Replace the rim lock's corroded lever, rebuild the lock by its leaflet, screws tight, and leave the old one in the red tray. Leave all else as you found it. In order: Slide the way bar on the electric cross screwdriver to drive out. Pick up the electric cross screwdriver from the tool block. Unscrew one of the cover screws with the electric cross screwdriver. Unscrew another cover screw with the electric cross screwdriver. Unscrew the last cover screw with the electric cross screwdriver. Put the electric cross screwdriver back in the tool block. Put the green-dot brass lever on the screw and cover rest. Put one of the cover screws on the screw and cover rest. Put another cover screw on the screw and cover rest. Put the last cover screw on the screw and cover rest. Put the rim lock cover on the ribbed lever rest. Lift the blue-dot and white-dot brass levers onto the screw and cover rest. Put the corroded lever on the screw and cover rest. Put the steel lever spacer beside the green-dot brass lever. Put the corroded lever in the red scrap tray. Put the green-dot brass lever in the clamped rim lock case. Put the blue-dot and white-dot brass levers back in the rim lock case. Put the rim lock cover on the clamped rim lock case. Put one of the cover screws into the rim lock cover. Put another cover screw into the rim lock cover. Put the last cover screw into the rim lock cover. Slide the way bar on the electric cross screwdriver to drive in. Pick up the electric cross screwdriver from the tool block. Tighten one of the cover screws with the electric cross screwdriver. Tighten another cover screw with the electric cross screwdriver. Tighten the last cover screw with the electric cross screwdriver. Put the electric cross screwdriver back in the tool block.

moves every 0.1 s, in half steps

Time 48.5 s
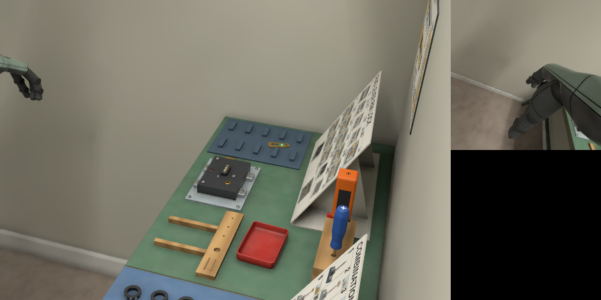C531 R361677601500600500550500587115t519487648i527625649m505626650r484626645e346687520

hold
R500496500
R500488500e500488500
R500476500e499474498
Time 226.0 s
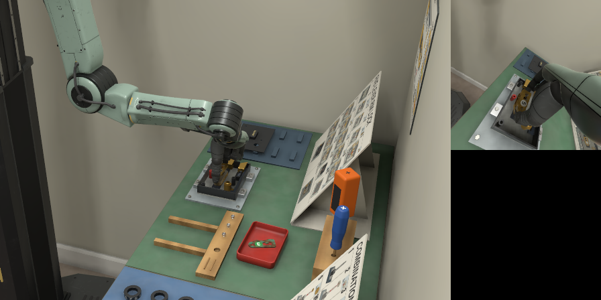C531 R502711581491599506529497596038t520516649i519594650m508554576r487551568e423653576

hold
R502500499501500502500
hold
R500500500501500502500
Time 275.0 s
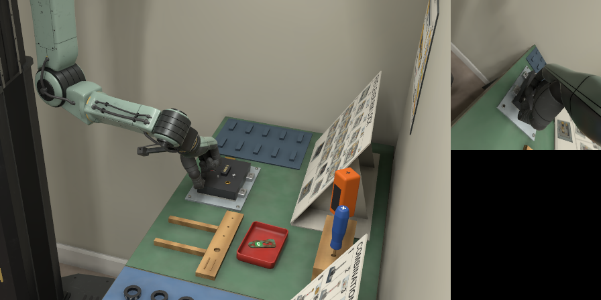C531 R492713568529596497521497598006t522538629i524574631m508552586r487549576e401654585

hold
Rm499500502r500500502
hold
Rm500500501
R500498500
R500490500
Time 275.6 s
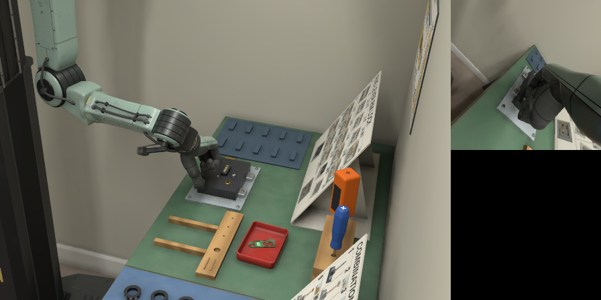C531 R492713568529596497521497598005t522539628i524574631m508552589r487549580e401654585

R500476500t500498500i499502500
R504452498502504499500t500495500i499505500
R510438493504510498500t500491500i499508500
R521456484505520497500t501490500i499510500
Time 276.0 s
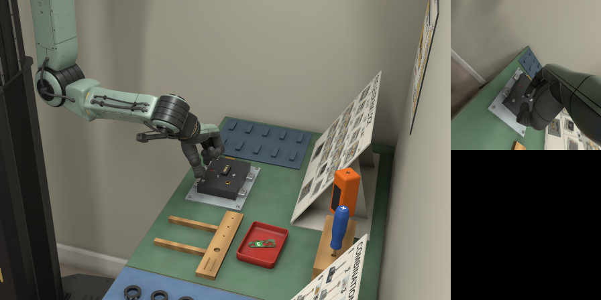C531 R494702567530595497526495596016t522532628i523581631m508552589r487549580e401654585

R531480477509530495500t500489500i499511499
R533492473511534494500t498489506i498510505
R533494473508536494500t497489512i498507509
R534494475508536494500t497490515i498509515
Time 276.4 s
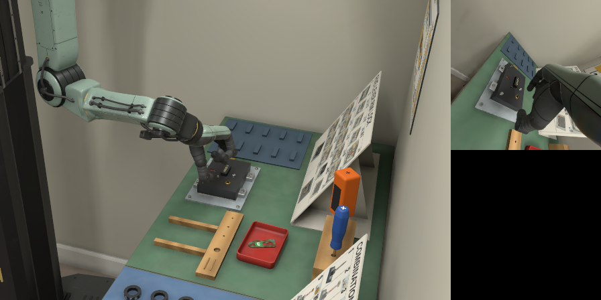C531 R500700562532595496547488587034t520519635i521593636m508552589r487549580e402654585

R534492475510534493500t500492512i499507512
R534492475510534493500t500496507
R534494475508534494500t500498503i500501502
R534494475507536492500t500498501
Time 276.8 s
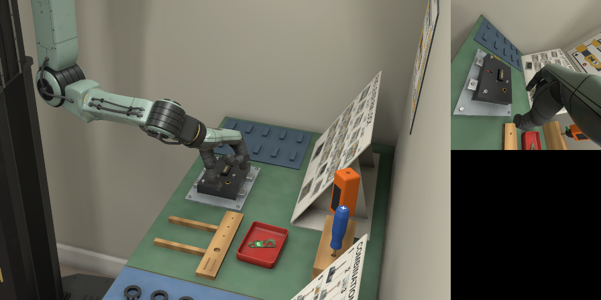C531 R509698556535593493570479569046t519511648i520600648m508552589r487549580e402654585

R534494475509536491500t501500500
R533494476510534493500t500501499
R533494476508534494500
R534494475508534494500
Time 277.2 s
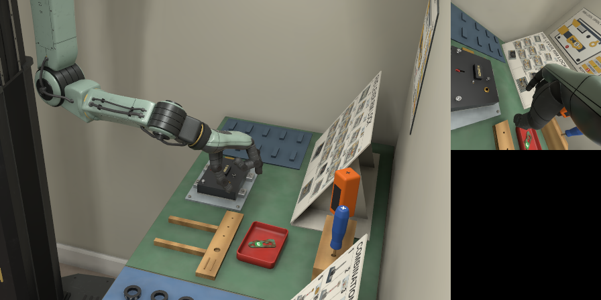C531 R517697550537592491584471546045t519512647i520600648m508552589r487549580e401654585

R534494475507536492500
R533494476507536492500
R534494478508534494500
R535494477508534494500
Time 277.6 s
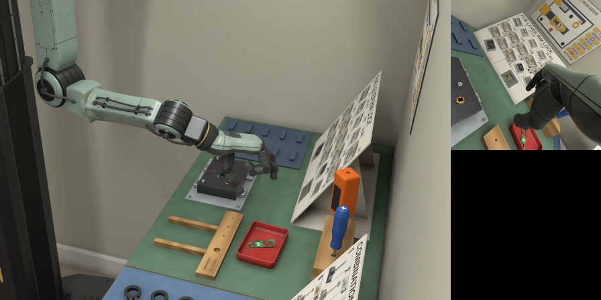C531 R524696544538591487591465521045t519512647i520600648m508552589r487549580e401654585

R534494475508536494500
R534494475510536493500
R534492475510536493500
R535492477508534494500
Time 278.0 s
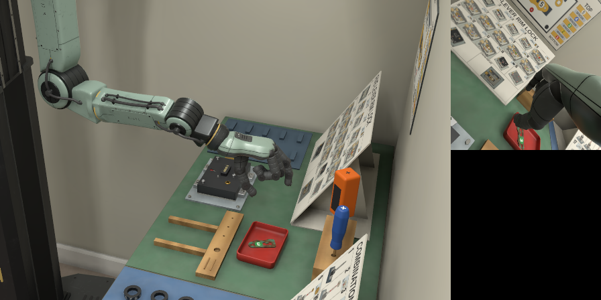C531 R532694538538591484591460493045t519512647i520600648m508552589r487549580e404654583

R535494477506534495500
R535492477505534493500
R534492478507532492500
R534496478508532494500
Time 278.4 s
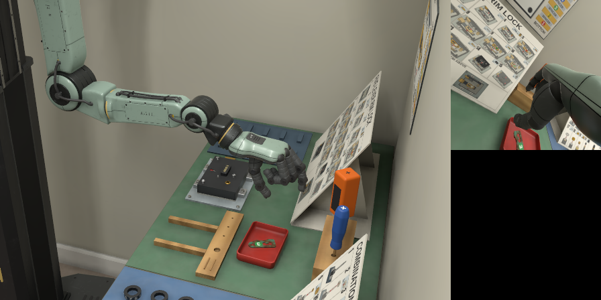C531 R539693533538590480584457468045t519512647i520600648m508552589r487549580e409654581

R538498478507532496500
R548508479504526495500
R557522484503516496500
R555530489502508499500
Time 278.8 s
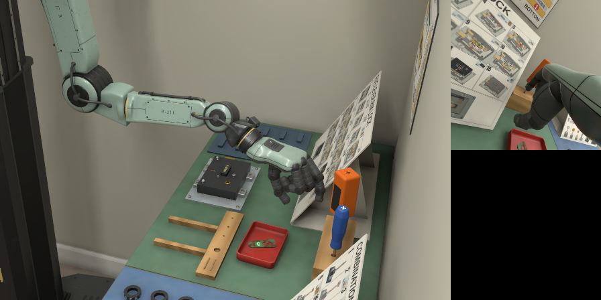C531 R550696529537590477577457453045t519512647i520600648m508552589r487549580e420653578

R546528494
R528518497
R511506499
hold
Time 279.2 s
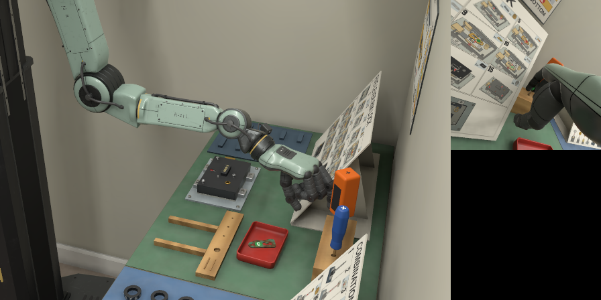C531 R556699528537590477576457452045t519512647i520600648m508552589r487549580e427652576

hold
hold
R500504496
R500506491500502500500
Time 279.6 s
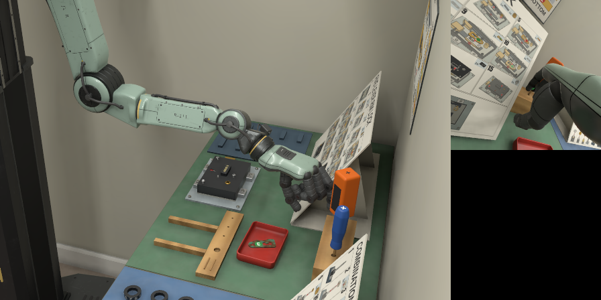C531 R556699528537590477577457452045t519512647i520600648m508552589r487549580e427652576

R500506491
R502502490
R503500489
R505498488
